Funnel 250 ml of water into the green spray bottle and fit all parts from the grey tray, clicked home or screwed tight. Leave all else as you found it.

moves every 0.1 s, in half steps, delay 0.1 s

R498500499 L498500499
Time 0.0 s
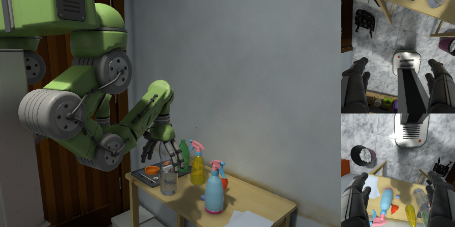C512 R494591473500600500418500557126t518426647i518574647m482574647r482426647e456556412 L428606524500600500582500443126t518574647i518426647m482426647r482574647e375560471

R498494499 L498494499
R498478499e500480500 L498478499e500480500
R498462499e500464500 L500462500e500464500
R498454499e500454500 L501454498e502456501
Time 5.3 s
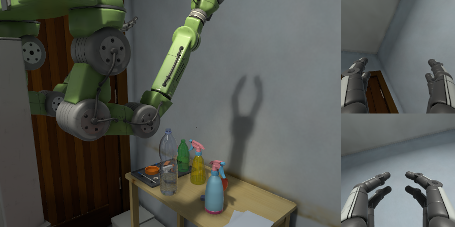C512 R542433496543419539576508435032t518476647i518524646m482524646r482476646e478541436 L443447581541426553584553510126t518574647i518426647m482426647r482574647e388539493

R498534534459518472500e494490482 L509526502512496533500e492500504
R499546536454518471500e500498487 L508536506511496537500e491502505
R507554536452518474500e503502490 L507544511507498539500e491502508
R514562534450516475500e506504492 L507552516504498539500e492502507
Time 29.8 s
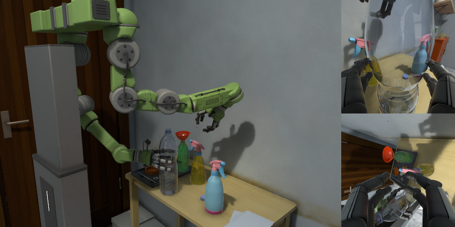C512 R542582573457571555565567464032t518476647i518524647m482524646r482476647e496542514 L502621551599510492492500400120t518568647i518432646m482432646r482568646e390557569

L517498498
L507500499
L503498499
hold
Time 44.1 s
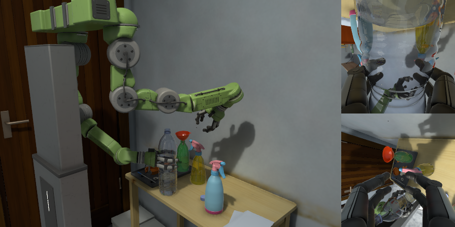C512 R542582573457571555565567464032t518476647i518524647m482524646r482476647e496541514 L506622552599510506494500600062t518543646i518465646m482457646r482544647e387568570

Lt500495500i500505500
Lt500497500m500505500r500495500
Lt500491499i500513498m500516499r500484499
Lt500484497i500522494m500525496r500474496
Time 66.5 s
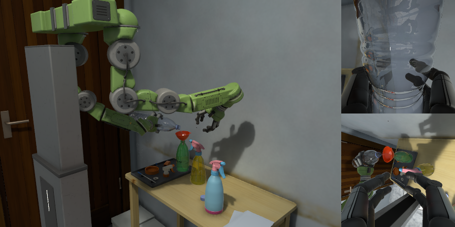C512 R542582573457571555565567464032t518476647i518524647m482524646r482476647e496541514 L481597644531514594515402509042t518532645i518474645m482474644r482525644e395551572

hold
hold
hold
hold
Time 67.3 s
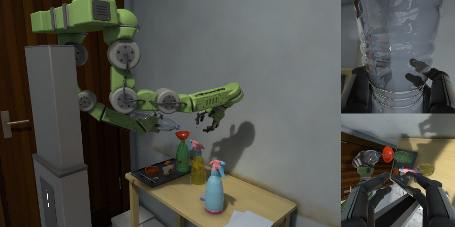C512 R542582573457571555565567464032t518476647i518524647m482524646r482476647e496541514 L481597644531514594515402509042t518532645i518474645m482474644r482525644e395551572

hold
hold
hold
hold
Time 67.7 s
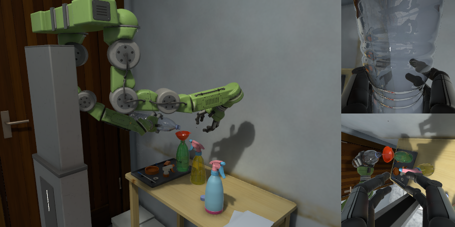C512 R542582573457571555565567464032t518476647i518524647m482524646r482476647e496541514 L481597644531514594515402509042t518532645i518474645m482474644r482525644e395551572

hold
hold
hold
hold
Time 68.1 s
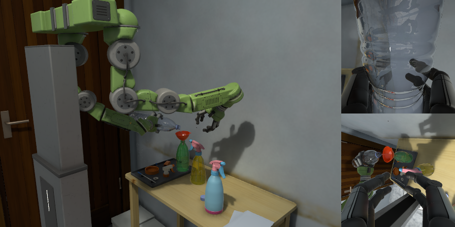C512 R542582573457571555565567464032t518476647i518524647m482524646r482476647e496541514 L481597644531514594515402509042t518532645i518474645m482474644r482525644e395551572

hold
hold
hold
hold
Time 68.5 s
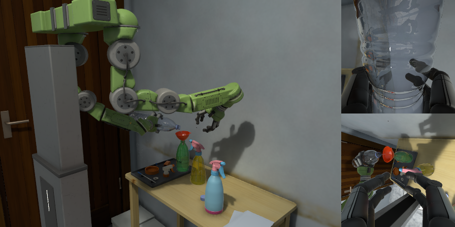C512 R542582573457571555565567464032t518476647i518524647m482524646r482476647e496541514 L481597644531514594515402509042t518532645i518474645m482474644r482525644e395551572

hold
hold
hold
hold
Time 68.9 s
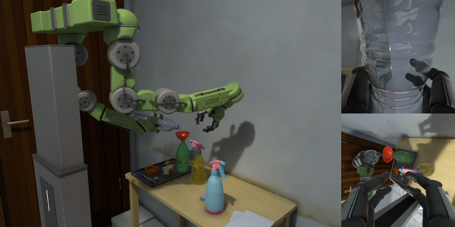C512 R542582573457571555565567464032t518476647i518524647m482524646r482476647e496541514 L481597644531514594515402509042t518532645i518474645m482474644r482525644e395551572

hold
hold
hold
hold
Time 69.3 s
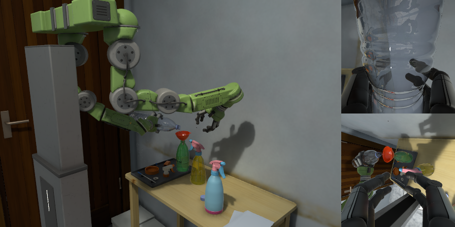C512 R542582573457571555565567464032t518476647i518524647m482524646r482476647e496541514 L481597644531514594515402509042t518532645i518474645m482474644r482525644e395551572

hold
hold
hold
hold
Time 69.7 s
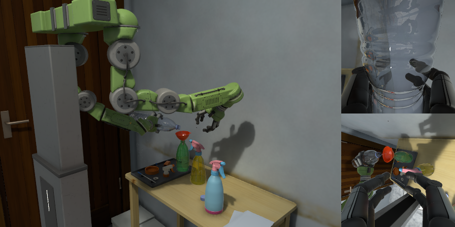C512 R542582573457571555565567464032t518476647i518524647m482524646r482476647e496541514 L481597644531514594515402509042t518532645i518474645m482474644r482525644e395551572

hold
hold
hold
hold
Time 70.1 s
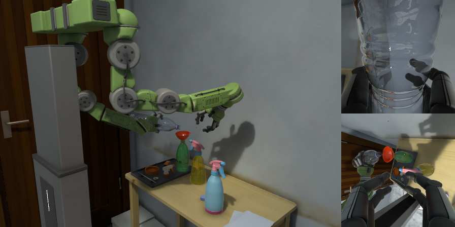C512 R542582573457571555565567464032t518476647i518524647m482524646r482476647e496541514 L481597644531514594515402509042t518532645i518474645m482474644r482525644e395551572

hold
hold
hold
hold
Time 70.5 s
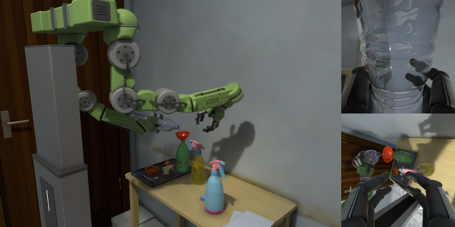C512 R542582573457571555565567464032t518476647i518524647m482524646r482476647e496541514 L481597644531514594515402509042t518532645i518474645m482474644r482525644e395551572

hold
L497500501497500496500
L497504501497500494500
L497506498497500494500
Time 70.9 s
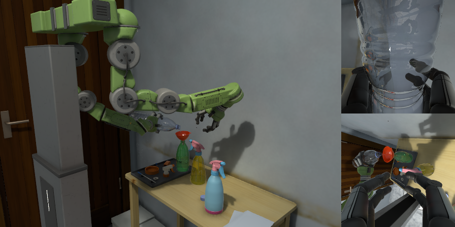C512 R542582573457571555565567464032t518476647i518524647m482524646r482476647e496541514 L481598644531514594513401510042t518532645i518474645m482474644r482525644e395551572

L497504498496500495500
L497500498497500496500
L497498501
hold
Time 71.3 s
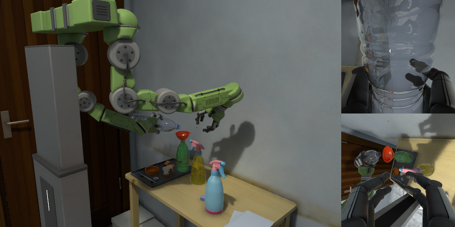C512 R542582573457571555565567464032t518476647i518524647m482524646r482476647e496541514 L481599644532514594510401511042t518532645i518474645m482474644r482525644e395552572

hold
hold
hold
L497498498498500499500
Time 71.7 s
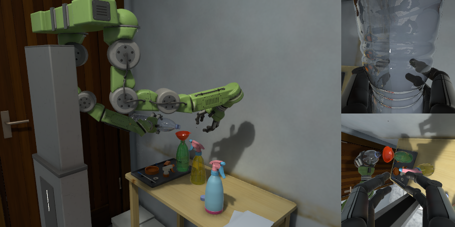C512 R542582573457571555565567464032t518476647i518524647m482524646r482476647e496541514 L481599644532514594510401512042t518532645i518474645m482474644r482525644e395552572

L497500498497500496500
L498500499497500494500
L498500499497500494500
L496500500498500495500
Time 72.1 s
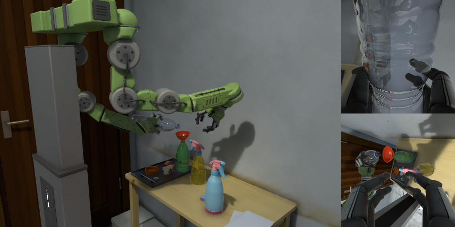C512 R542582573457571555565567464032t518476647i518524647m482524646r482476647e496541514 L481599644532514594506401513042t518532645i518474645m482474644r482525644e395552572

L496502500497500496500
L496504500496500495500
L496502500496500495500
L496502500
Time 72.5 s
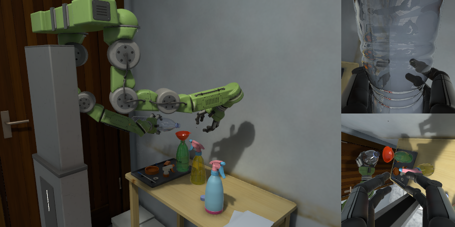C512 R542582573457571555565567464032t518476647i518524647m482524646r482476647e496541514 L481600644533515593502401515042t518532645i518474645m482474644r482525644e394553572

hold
L498498499500500500500
L498496499
hold
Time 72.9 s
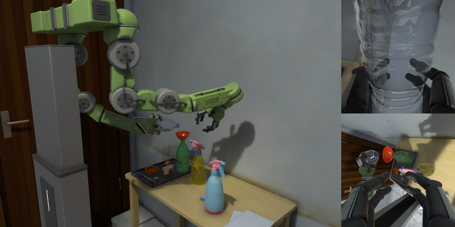C512 R542582573457571555565567464032t518476647i518524647m482524646r482476647e496541514 L481601644533515593501401516042t518532645i518474645m482474644r482525644e394553572

hold
hold
hold
hold
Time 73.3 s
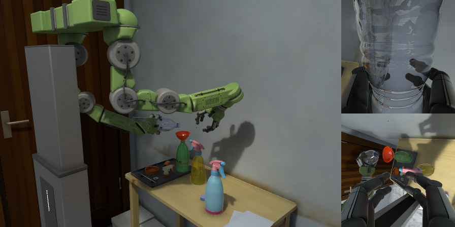C512 R542582573457571555565567464032t518476647i518524647m482524646r482476647e496541514 L481600644533515593501401516042t518532645i518474645m482474644r482525644e394553572

hold
hold
hold
hold
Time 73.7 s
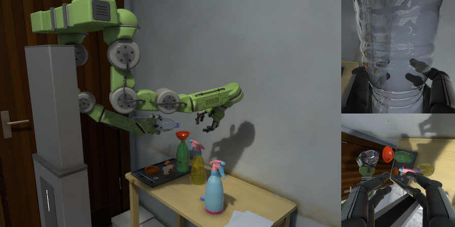C512 R542582573457571555565567464032t518476647i518524647m482524646r482476647e496541514 L481600644533515593501401516042t518532645i518474645m482474644r482525644e394553572

hold
hold
hold
hold
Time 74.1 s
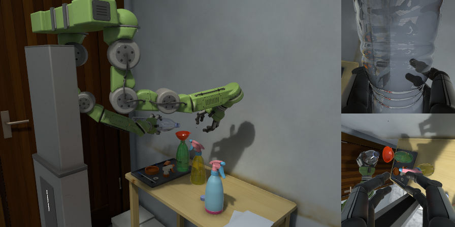C512 R542582573457571555565567464032t518476647i518524647m482524646r482476647e496541514 L481600644533515593501401516042t518532645i518474645m482474644r482525644e394553572

hold
hold
hold
hold
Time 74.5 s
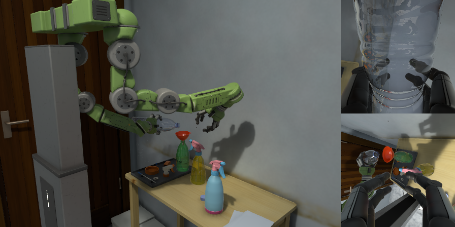C512 R542582573457571555565567464032t518476647i518524647m482524646r482476647e496541514 L481600644533515593501401516042t518532645i518474645m482474644r482525644e394553572

hold
hold
hold
hold
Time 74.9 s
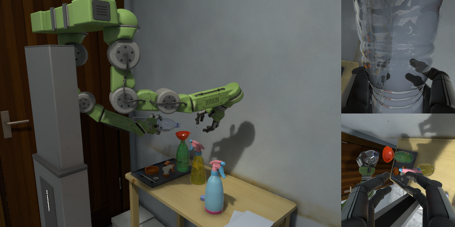C512 R542582573457571555565567464032t518476647i518524647m482524646r482476647e496541514 L481600644533515593501401516042t518532645i518474645m482474644r482525644e394553572

hold
hold
hold
hold
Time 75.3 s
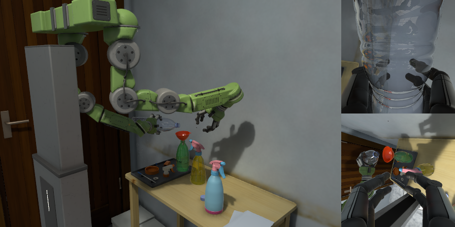C512 R542582573457571555565567464032t518476647i518524647m482524646r482476647e496541514 L481600644533515593501401516042t518532645i518474645m482474644r482525644e394553572

hold
hold
hold
hold
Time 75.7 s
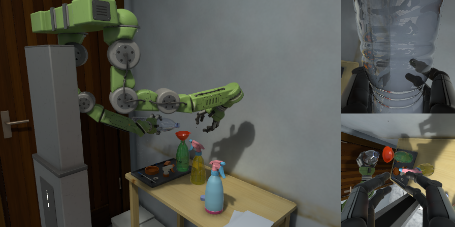C512 R542582573457571555565567464032t518476647i518524647m482524646r482476647e496541514 L481600644533515593501401516042t518532645i518474645m482474644r482525644e394553572

hold
hold
hold
hold
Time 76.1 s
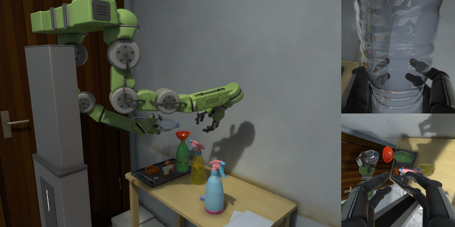C512 R542582573457571555565567464032t518476647i518524647m482524646r482476647e496541514 L481600644533515593501401516042t518532645i518474645m482474644r482525644e394553572

hold
hold
hold
hold
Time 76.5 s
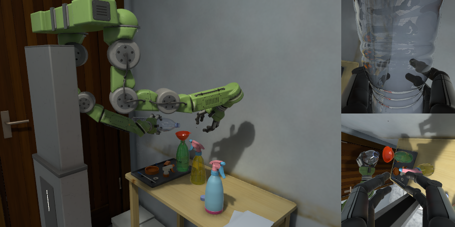C512 R542582573457571555565567464032t518476647i518524647m482524646r482476647e496541514 L481600644533515593501401516042t518532645i518474645m482474644r482525644e394553572

hold
hold
hold
hold
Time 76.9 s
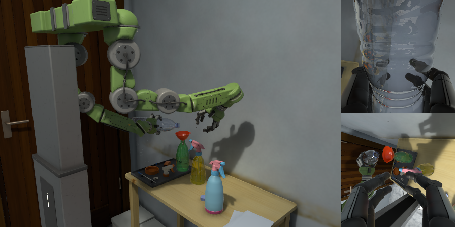C512 R542582573457571555565567464032t518476647i518524647m482524646r482476647e496541514 L481600644533515593501401516042t518532645i518474645m482474644r482525644e394553572

hold
hold
hold
hold
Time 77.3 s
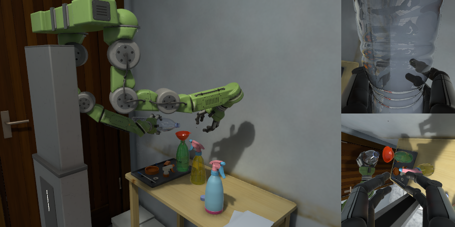C512 R542582573457571555565567464032t518476647i518524647m482524646r482476647e496541514 L481600644533515593501401516042t518532645i518474645m482474644r482525644e394553572

hold
hold
hold
hold
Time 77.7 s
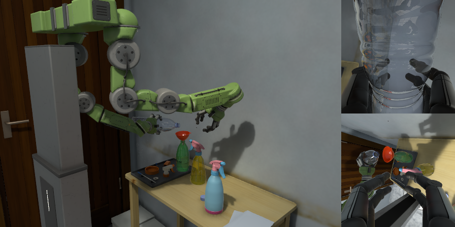C512 R542582573457571555565567464032t518476647i518524647m482524646r482476647e496541514 L481600644533515593501401516042t518532645i518474645m482474644r482525644e394553572

hold
hold
hold
hold
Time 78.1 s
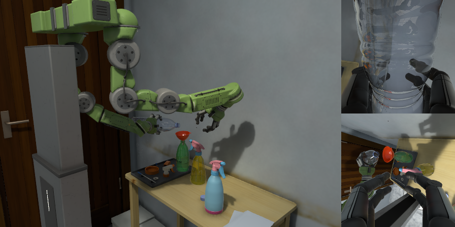C512 R542582573457571555565567464032t518476647i518524647m482524646r482476647e496541514 L481600644533515593501401516042t518532645i518474645m482474644r482525644e394553572

hold
hold
hold
hold
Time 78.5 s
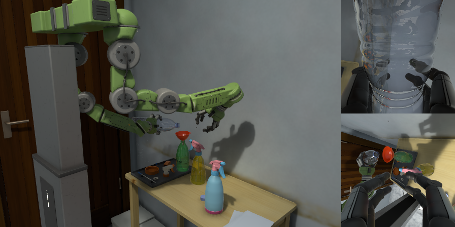C512 R542582573457571555565567464032t518476647i518524647m482524646r482476647e496541514 L481600644533515593501401516042t518532645i518474645m482474644r482525644e394553572

hold
hold
hold
hold
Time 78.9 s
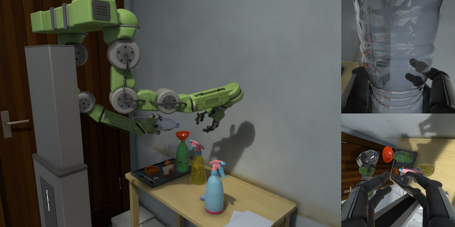C512 R542582573457571555565567464032t518476647i518524647m482524646r482476647e496541514 L481600644533515593501401516042t518532645i518474645m482474644r482525644e394553572

hold
hold
hold
hold
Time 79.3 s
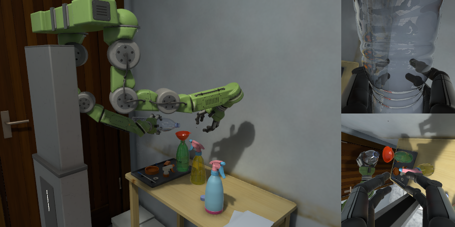C512 R542582573457571555565567464032t518476647i518524647m482524646r482476647e496541514 L481600644533515593501401516042t518532645i518474645m482474644r482525644e394553572

hold
hold
hold
hold
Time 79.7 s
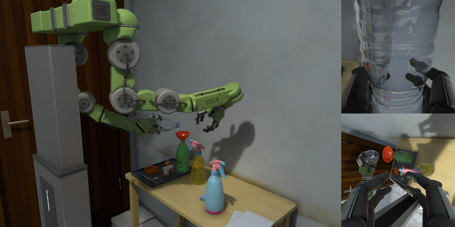C512 R542582573457571555565567464032t518476647i518524647m482524646r482476647e496541514 L481600644533515593501401516042t518532645i518474645m482474644r482525644e394553572

hold
hold
hold
hold
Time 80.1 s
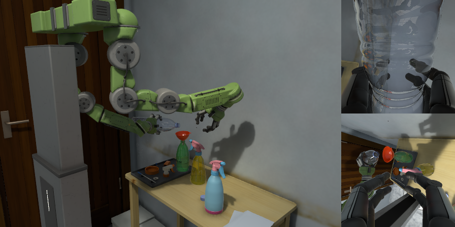C512 R542582573457571555565567464032t518476647i518524647m482524646r482476647e496541514 L481600644533515593501401516042t518532645i518474645m482474644r482525644e394553572

hold
hold
hold
hold
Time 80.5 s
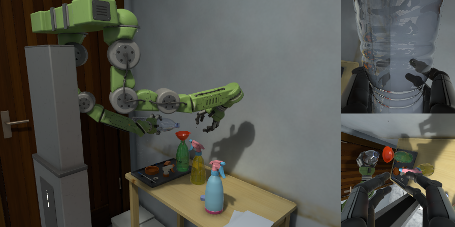C512 R542582573457571555565567464032t518476647i518524647m482524646r482476647e496541514 L481600644533515593501401516042t518532645i518474645m482474644r482525644e394553572

hold
hold
hold
hold
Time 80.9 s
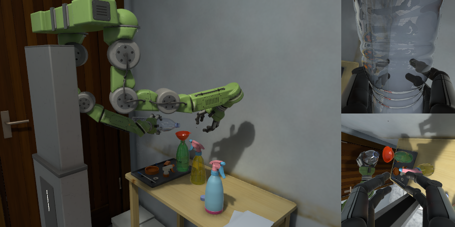C512 R542582573457571555565567464032t518476647i518524647m482524646r482476647e496541514 L481600644533515593501401516042t518532645i518474645m482474644r482525644e394553572

hold
hold
hold
hold
